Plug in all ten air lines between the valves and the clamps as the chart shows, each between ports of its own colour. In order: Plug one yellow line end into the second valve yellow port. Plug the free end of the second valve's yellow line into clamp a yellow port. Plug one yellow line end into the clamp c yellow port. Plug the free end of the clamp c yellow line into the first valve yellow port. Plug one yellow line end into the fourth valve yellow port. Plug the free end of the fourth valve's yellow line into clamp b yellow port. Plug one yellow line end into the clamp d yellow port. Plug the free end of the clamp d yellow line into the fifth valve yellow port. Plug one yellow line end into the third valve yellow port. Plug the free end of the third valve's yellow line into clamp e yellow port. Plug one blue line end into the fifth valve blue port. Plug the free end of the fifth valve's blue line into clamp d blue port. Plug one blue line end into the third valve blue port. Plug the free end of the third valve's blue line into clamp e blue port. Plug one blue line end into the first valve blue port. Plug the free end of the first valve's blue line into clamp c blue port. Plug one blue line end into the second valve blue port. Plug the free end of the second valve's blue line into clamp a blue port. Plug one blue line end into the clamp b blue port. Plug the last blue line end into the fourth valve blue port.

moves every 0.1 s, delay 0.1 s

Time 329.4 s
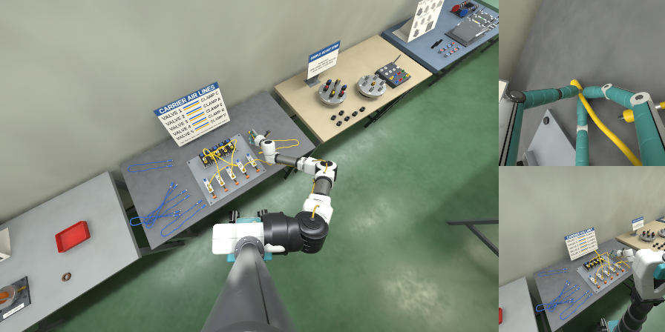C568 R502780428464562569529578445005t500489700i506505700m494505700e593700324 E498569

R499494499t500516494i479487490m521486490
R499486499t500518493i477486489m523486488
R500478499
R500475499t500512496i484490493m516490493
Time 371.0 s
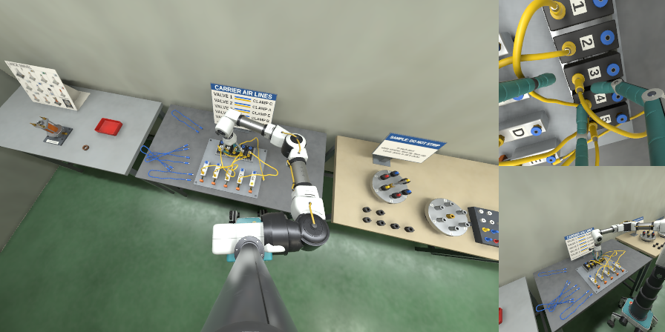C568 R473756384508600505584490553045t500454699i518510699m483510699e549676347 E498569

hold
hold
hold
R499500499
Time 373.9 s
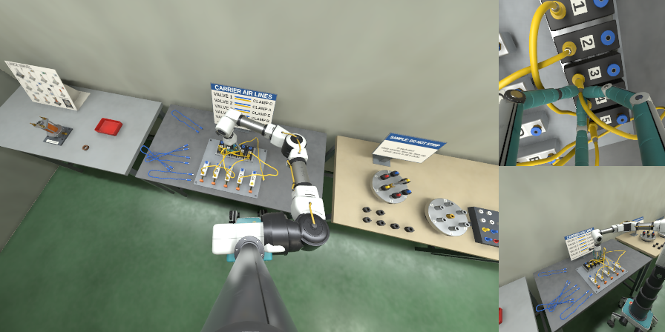C568 R473756384508600505584490553005t500488700i506504700m493504700e550677347 E498569

Rt500502500i494495498
Rt500501500i499499500m503498500
Rt500500499m505497500
Rt500501499i498499499m501499499
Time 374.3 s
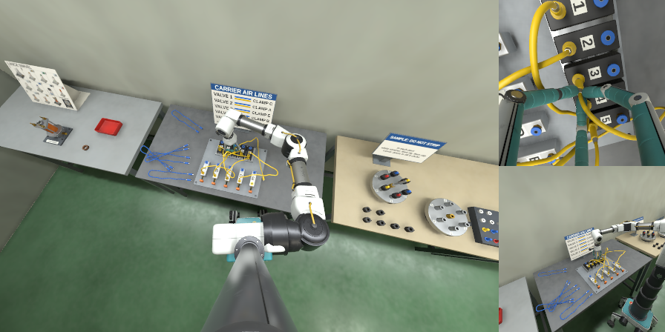C568 R473756384508600505584490553005t500488700i506504700m494503700e550677347 E498569

Rt500509497i489494495m510495495
R499500499t500515495i482490491m517491491
Rt500513496i483490493m515491493
Rt500514495i481489491m517490492
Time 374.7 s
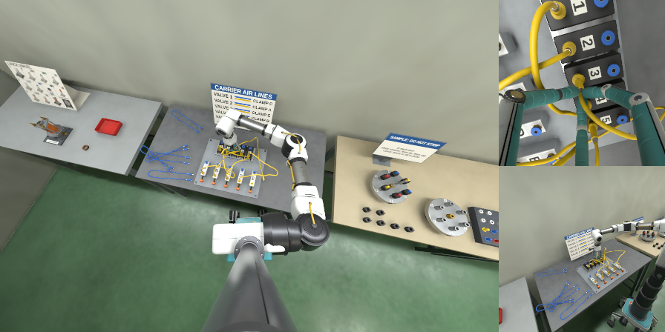C568 R473756384508600505584490553003t500489699i505504700m495503699e550677347 E498569

hold
hold
hold
hold
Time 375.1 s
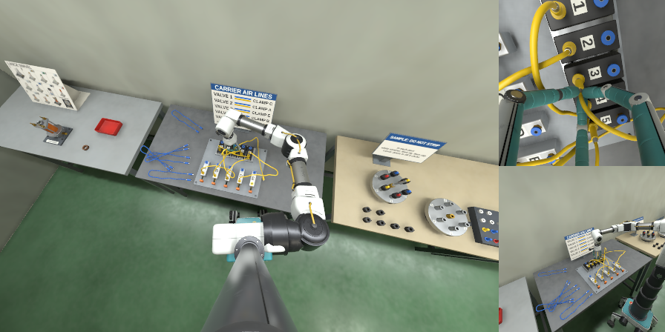C568 R473756384508600505584490553002t500490699i505504700m495503699e550677347 E498569

R499501499
R499502499
R499503499
R499504499t500516494i479487490m519488490
Rt500517494i477486489m521487489
Rt500519493i475485487m524486488
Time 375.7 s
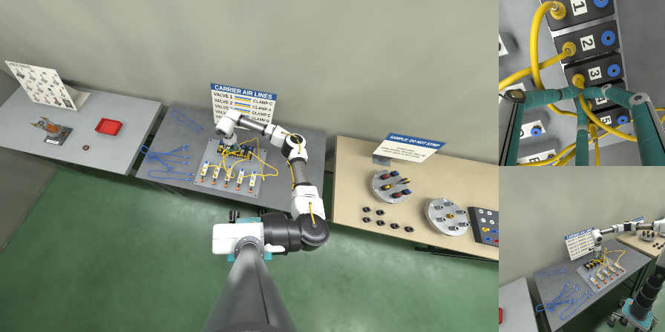C568 R473757384508600505584490553002t500490699i505504699m495504699e549677347 E498569

hold
hold
R498505499
R497506500
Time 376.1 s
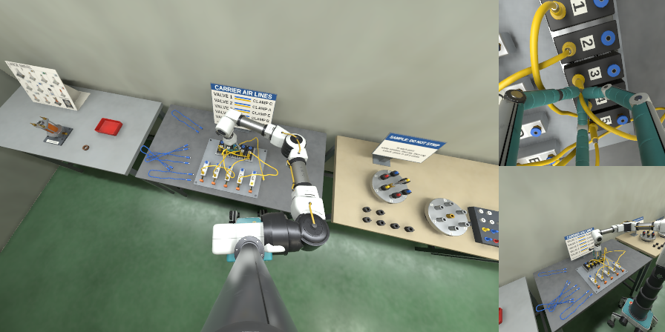C568 R473757384508600505584490553002t500490699i505504699m496504699e549677348 E498569

R495507500
R495508500
hold
hold
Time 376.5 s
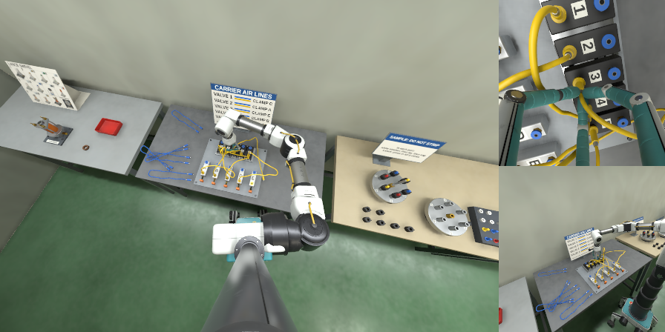C568 R471757385508600505584490553002t500490698i506504699m496504699e548677348 E498569

hold
hold
hold
R500508499
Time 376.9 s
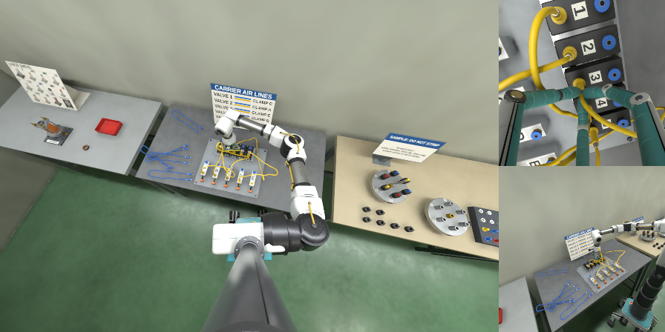C568 R471757385508600505584490554002t500490698i506504699m496504699e547677348 E498569

R500509499
R501510499
R501510498
R501508498
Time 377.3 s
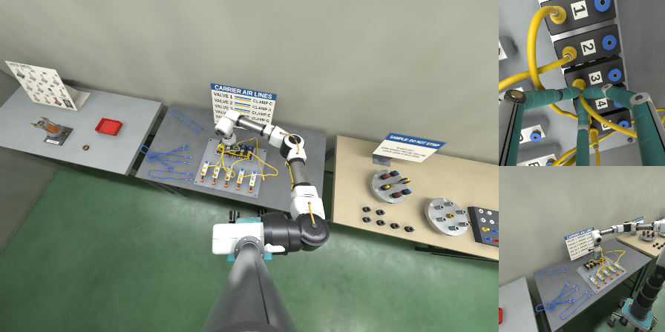C568 R472758385508600505584491554002t500490698i506504699m496504699e548678348 E498569

hold
hold
hold
hold
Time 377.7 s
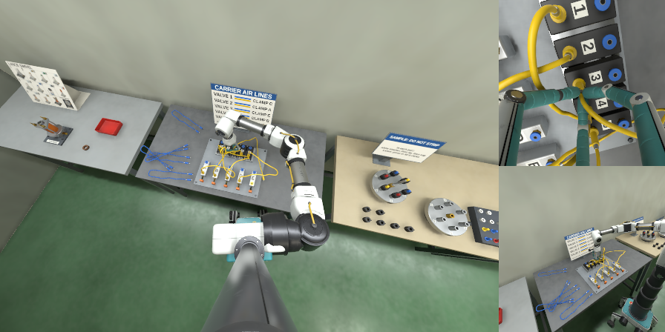C568 R472758385508600505584491554002t500491698i506504699m496504699e548678348 E498569

R501504498
R502501498
R502498497
R503497497
R502497497
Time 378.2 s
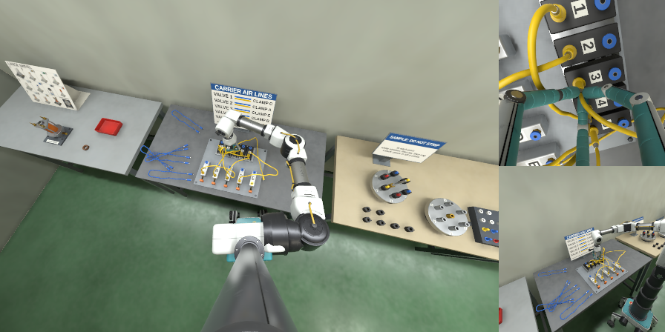C568 R472758385508600505584491554002t500490698i506504699m496504699e549677347 E498569

hold
hold
R500497498
R500496498
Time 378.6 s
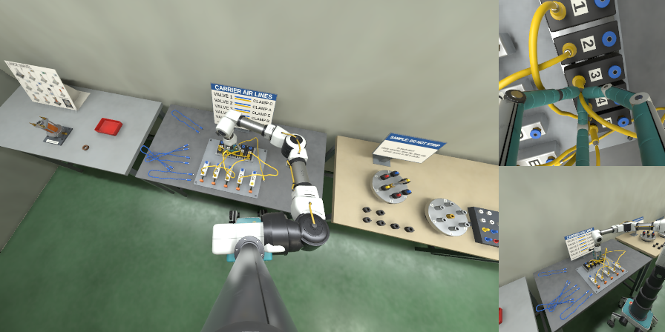C568 R473758384508600505584490553002t500490699i506504699m497504699e550677347 E498569

hold
R500496499
Rt500518493i476486488m521487489
Rt500513496i482490492m514491493
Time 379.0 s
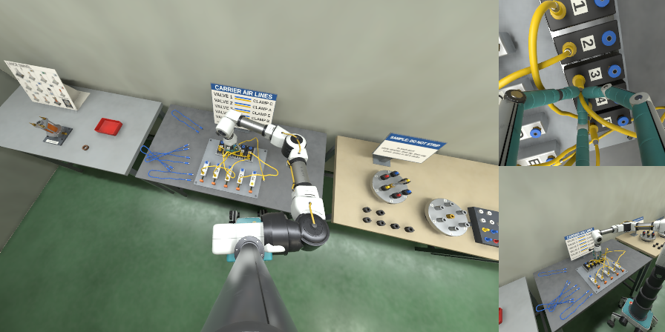C568 R473757383508600505584490553001t500490699i506503699m497503699e550677347 E498569

Rt500507498i489494496m507495497
hold
R499497498
Rt500497500i501501500m496502500
Rt500496498i505503499m495503499
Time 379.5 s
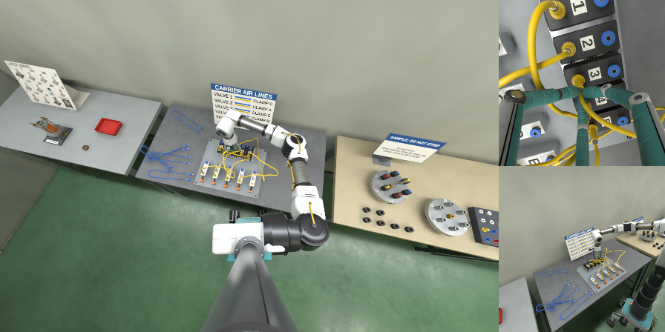C568 R473757384508600505584490553002t500489699i506503700m496503699e550677347 E498569

hold
Rt500494500i505503499m494503500
Rt500490502i507504501m492504501
Rt500491502m492504501
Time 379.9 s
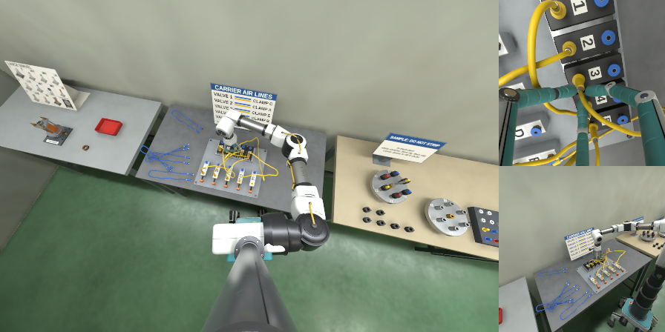C568 R473757384508600505584490553015t500483698i511507699m490507699e550677347 E498569

hold
Ri502501500m496501500
hold
hold
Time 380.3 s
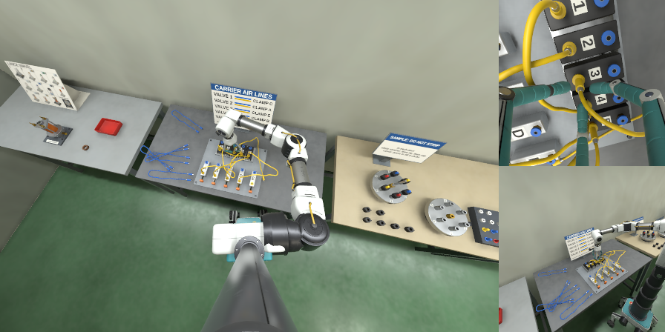C568 R473757384508600505584490553028t500476699i517510700m484509699e550677347 E498569

hold
R500500499
R500501499
hold
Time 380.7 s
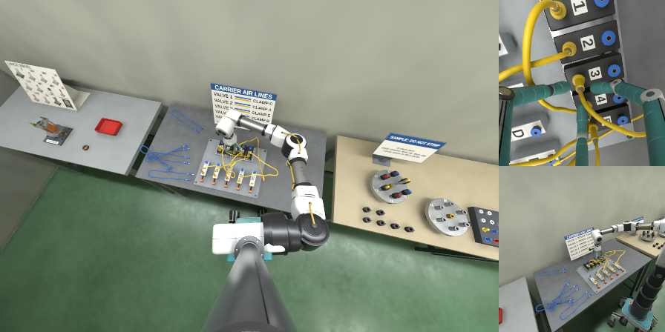C568 R473757384508600505584490554029t500476699i517510700m484509699e550677347 E498569

R500501499
hold
hold
R499500499
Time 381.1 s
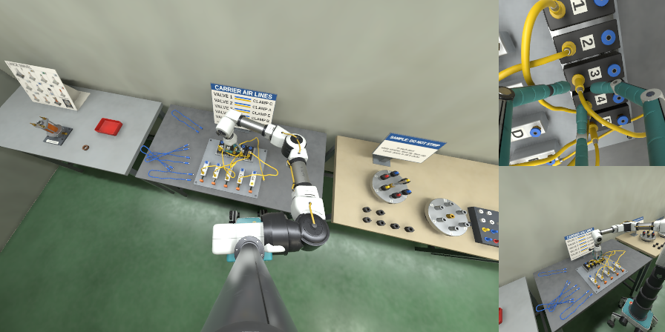C568 R473757384508600505584490553029t500476699i517510700m483510699e550677347 E498569

Rt500506500i494496500m505497501
Rt500505501i495497501
Rt500505501i495497501m505497501
Rt500506500i493496500m507496500
